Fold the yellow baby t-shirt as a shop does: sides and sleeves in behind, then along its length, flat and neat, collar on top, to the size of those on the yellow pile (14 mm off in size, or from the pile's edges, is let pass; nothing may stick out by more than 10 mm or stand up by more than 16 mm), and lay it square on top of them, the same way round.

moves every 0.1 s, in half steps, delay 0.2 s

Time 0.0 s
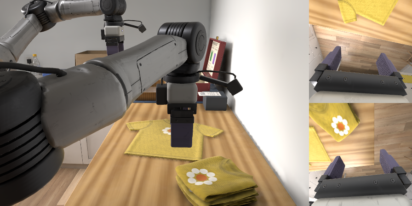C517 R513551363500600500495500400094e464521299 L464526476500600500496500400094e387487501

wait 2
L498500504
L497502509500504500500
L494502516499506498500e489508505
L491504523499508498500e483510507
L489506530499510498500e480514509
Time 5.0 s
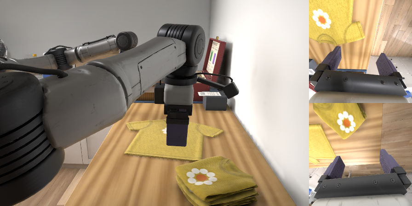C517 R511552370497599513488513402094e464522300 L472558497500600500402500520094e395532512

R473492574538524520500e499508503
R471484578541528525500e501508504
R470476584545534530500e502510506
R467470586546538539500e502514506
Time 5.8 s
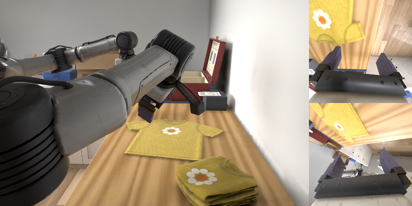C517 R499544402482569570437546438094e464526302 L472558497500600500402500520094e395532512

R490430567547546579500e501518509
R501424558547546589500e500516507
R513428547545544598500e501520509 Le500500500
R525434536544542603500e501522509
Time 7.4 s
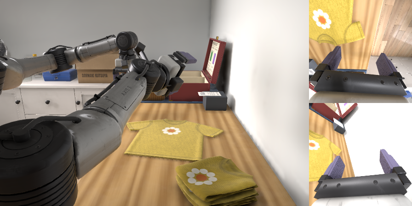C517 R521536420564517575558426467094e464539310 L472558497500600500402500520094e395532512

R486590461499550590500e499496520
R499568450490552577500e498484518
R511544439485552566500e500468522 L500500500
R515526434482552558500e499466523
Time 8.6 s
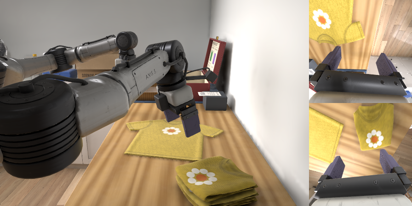C517 R517559391519598508534500406094e462526321 L472558497500600500402500520094e395533512

R484488484495514521500
R488488486496510515500
R492494491497506509500
R494496495496504505500
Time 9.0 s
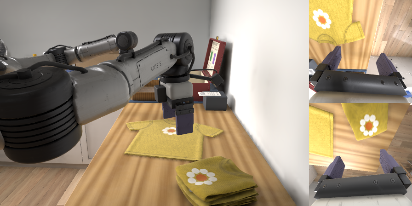C517 R513556387503600502523501403094e462523323 L472558497500600500402500520094e395532512

hold
hold
hold
L501500497
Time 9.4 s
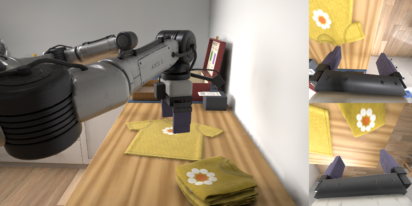C517 R512555386500600500521500402094e462523323 L472558497500600500402500520094e395532512

R502500499
R501500497 B500501500
L499500498
R499500496 L499500496 B500502500
L499500496 B500503500
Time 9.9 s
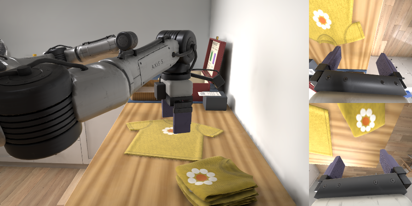C517 R512555386500600500521499402094e462523323 L472558496500600500402500520094e395532512

R500500493 L501500494 B500503500
R498500494 L501498494 B500503500
R499500491 L500500490 B500504500
R500500490 L499500488 B500504500
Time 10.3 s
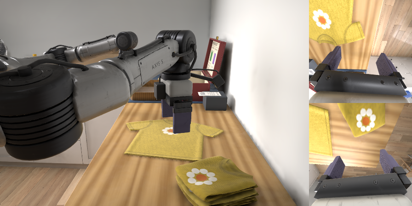C517 R512555386500600500521500402094e462523322 L472558497500600500402500520094e395532513

R500500490 L499500491 B500505501
R500500490 L499500491 B500505501
R499500488 L499500488 B501506500
R499500488 L501500487 B501506500
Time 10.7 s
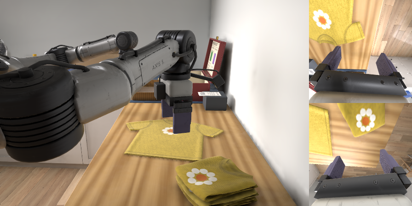C517 R512555386500600500521499402094e463524322 L472558496500600500402500520094e395532515

R500498486 L503500486 B500506500
R498500487 L498500487 B500507501
R497502485 L497500485500502500500 B500507501
R500500483 L500500483 B500508500
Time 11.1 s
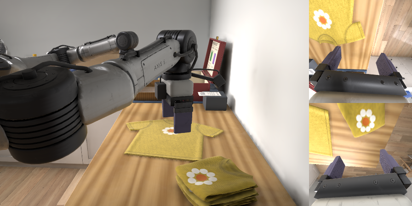C517 R512555386500600500521500402094e464524321 L472558496500600500402500520094e396533518

R499498481 L500500483 B500508500
R499500481 L499500481 B500509500
R498500482 L499500481 B500509501
R499500481 L499500481 B501510501
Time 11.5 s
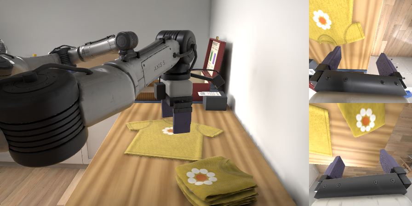C517 R512555385500600500521500402094e465525321 L472558496500600500402500520094e397533521

R500500478 L500500478 B501510501
R500500478 L500500478 B500510500
R497500478e500496476 L499500477 B500510500
R498500475 L499500477 B500511500
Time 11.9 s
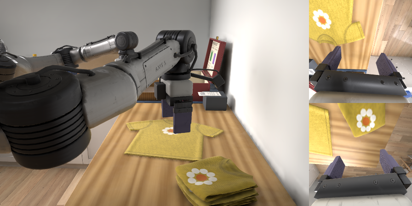C517 R512555386500600500522500402094e465525321 L472558496500600500402500520094e399534525

R500498476 L500498476 B500512501
R499498474 L499498477 B501512501
R496502476 L499502477 B501512501
R498500472 L501502473 B500512500
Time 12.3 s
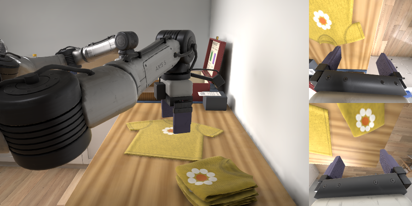C517 R512555386500600500522500402094e466525320 L472558496500600500402500520094e401535529

R498500472 L500500471 B500513501
R498500472501502502500 L498500472 B501513501
R499500474 L499500474 B501514501
R500500471 L500500471 B500514500
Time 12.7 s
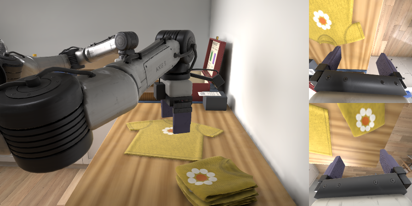C517 R512555385500600500522500402094e466526320 L472558496500600500402500520094e404536533

R496502469 L499500469e512500497 B500514501
R496502469 L497500471e512500497 B501514501
R500500468 L500500471e512502497 B501515501
R500500468 L500500468500502500500e518504495 B500515500
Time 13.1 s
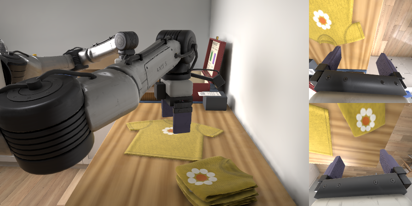C517 R512555385500600500521500402094e466526320 L472558496500600500402500520094e407536538

R496498469e492496467 L498498468e519504492 B500516501
R495500467e494496470 L497500466 B501516501
R499498467 L501500466e521504491 B501516501
R500502464 L502502467 B500516501
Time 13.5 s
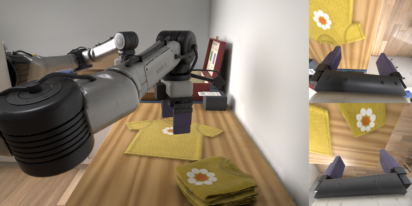C517 R512555385500600500522500402094e466526320 L472557496500600500402500520094e411538544

R496498464 L497500466 B501516501
R496504464 L496504464 B501516501
R500498464 L501498466 B500517501
R498498465 L498498465 B501517501
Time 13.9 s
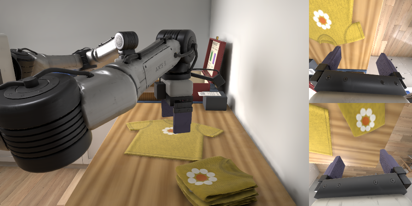C517 R512556385499600500522500402094e465527321 L472558496500600500402500520094e415539548

R496502464500502500500 L497500466 B501517501
R498500465 L500500464 B500517501
R496500462 L499500462 B501518500
R496500462 L496500462 B501518500
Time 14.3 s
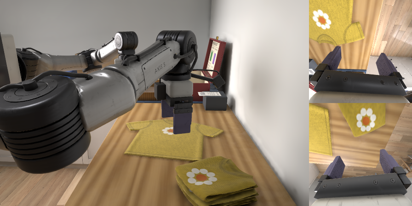C517 R512555385500600500521500402094e464527322 L472558496500600500402500520094e421540553

R500498464 L502498463500502500500 B501518501
R496500462 L497502463 B501518501
R496500462 L497502463 B501518501
R496500462 L497500463 B501518501
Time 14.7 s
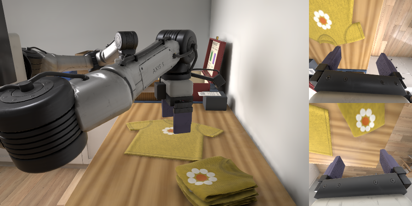C517 R512555385500600500522500402094e462528323 L472558496500600500402500520094e427542557

R496500462 L498500461 B501518501
R498500461 L500498460 B501518501
R496500462 L498500461 B501518501
R496502462 L499500462 B501518501
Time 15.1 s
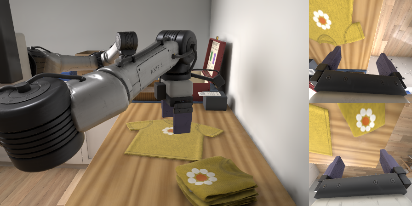C517 R512555385500600500522500402094e460528325 L472558496500600500402500520094e434543561

R498500461 L498500463 B501519501
R498500461500502500500 L499500462e527498480 B501519501
R497500462 L498500461 B501519501
R496500460 L498500461 B501518501
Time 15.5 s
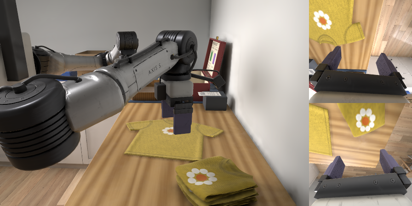C517 R512555385500600500522500402094e458529327 L472558496500600500402500520094e440543564

R497498459 L498500461 B501518501
R497500459 L498500461 B501519501
R497500462 L497500462500502500500 B501519501
R496500464e482494476 L498500463 B501519501
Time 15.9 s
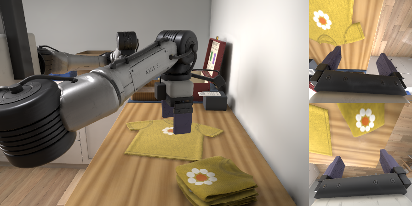C517 R512555385500600500522500402094e455530330 L472558495500600500402500519094e446544566

R497500462 L498500461 B501518501
R497498459 L498500461 B501518501
R496500460 L498500461 B501518501
R495502463 L498500463 B501518501
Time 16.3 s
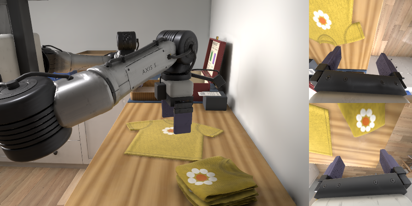C517 R512555385500600500522500402094e453529333 L472558495500600501402500520094e452544568

R497502462 L498500463 B501518501
R497500462 L498500463 B501518501
R497498462500502500500 L498500463 B501518501
R498500463 L497500462 B501518501
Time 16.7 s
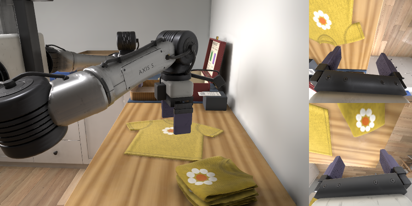C517 R512555385500600500522500402094e450530336 L472558495500600500402500520094e458544569

R498500463 L498500463 B501518501
R495500463 L498500463 B501518501
R495500463 L498500463 B501517501
R496500464 L498500463 B501517501
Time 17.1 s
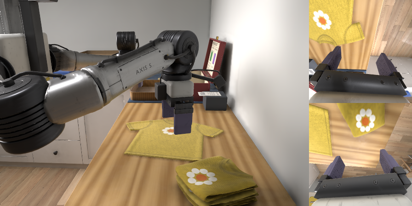C517 R512555385500600500522500402094e447530340 L472558496500600500402500519094e462544570

R498500463 L499500465 B501517501
R496500464 L498500466500502500500 B501517501
R498500466 L498500466 B501517501
R497500464 L498500466 B501516500
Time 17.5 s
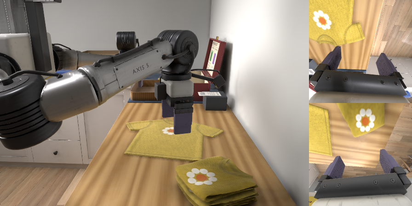C517 R512555385500600500522500402094e445530344 L472558495500600500402500519094e466544570

R498500466e484494486 L498500466 B501516500
R498500466 L498500466 B501516501
R496500467 L498500466 B502516501
R497502469 L499500468 B502515501
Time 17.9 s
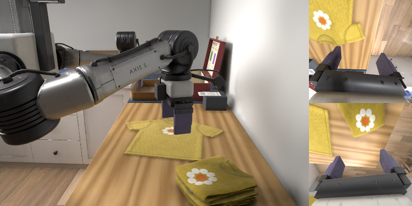C517 R512555385500600500522500402094e442529348 L472558495500600501402500520094e469543570

R499498468499502498500 L500498469 B501515501
R496500467 L497500469 B500515501
R494502471 L496502472 B501514501
R496500472 L498500471 B501514501
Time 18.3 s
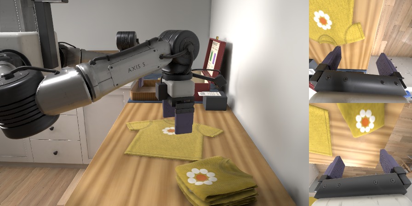C517 R513555385500600500522500402094e440530353 L472558495500600501402500520094e472543571

R500498469 L500498469 B501514501
R498500471 L498500471 B501514500
R497502472 L498500473 B501513500
R497500472 L498500473 B501513501
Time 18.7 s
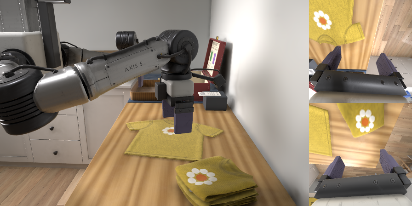C517 R512555385500600500522500402094e438530357 L472558495500600501402500519094e474542571

R498498473 L498500473497502499500 B501513501
R499498475 L499500475 B501512501
R497500476 L498500478500500500500 B501512500
R496500474 L499500475 B501511500
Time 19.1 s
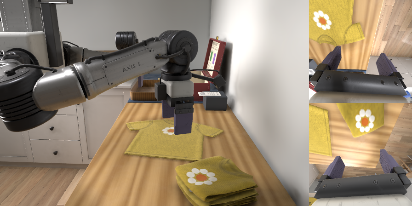C517 R513555385500600500522500402094e437530361 L472558495500600500402500520094e475542571

R497500476 L499500475 B501511501
R498500478 L498500478 B501511501
R499500479 L499500479 B501511501
R499500479 L499500479 B501510500
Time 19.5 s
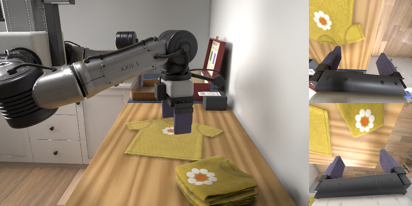C517 R513555385500600500522500403094e436530364 L472558495500600500402500519094e476541571

R497500480 L499500479 B500509500
R497500480500502500500 L499500479 B500509500
R496502482 L496500482 B501509501
R498500482 L500500484500502500500 B501508501
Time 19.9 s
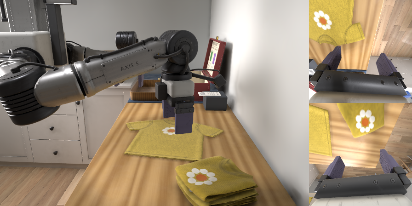C517 R512555385500600500522500403094e435530368 L472558495500600500402500519094e476541571

R501498483 L502500485 B501508501
R498500482 L500500484 B501507500
R498500485 L498500485 B500507500
R499500487 L499500487 B500506500
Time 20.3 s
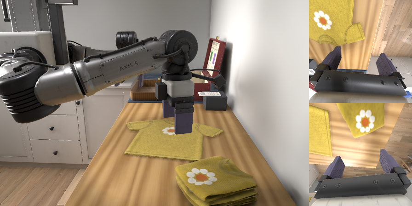C517 R513555385500600500522500402094e435530371 L472558495500600500402500520094e477541571

R497500488 L497500488 B501506500
R500500488 L500498488 B501506500
R501498490 L500498488 B500506501
R499500491 L499500491 B500505501
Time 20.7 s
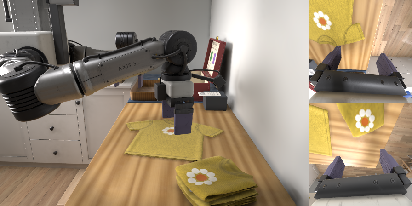C517 R513555384500600500522500402094e434530373 L472558495500600500402500520094e477540571

R497500490 L498502492 B500504500
R499500491 L500500493 B500503500
R500500493 L500500493 B501503500
R499500494 L499500494 B501503500
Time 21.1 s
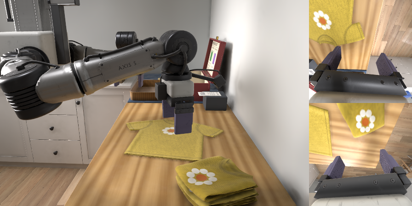C517 R513555385500600500522500402094e434530374 L472558495500600500402500520094e477540572

R501500495 L501500495 B500503500
L500500496
R498500497 L498500497 B500501500
hold
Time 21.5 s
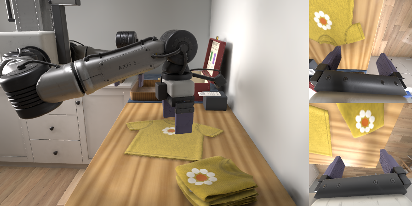C517 R513555385500600500522500402094e434530375 L472558495500600500402500520094e477540572

L501500497 B500501500
hold
hold
hold
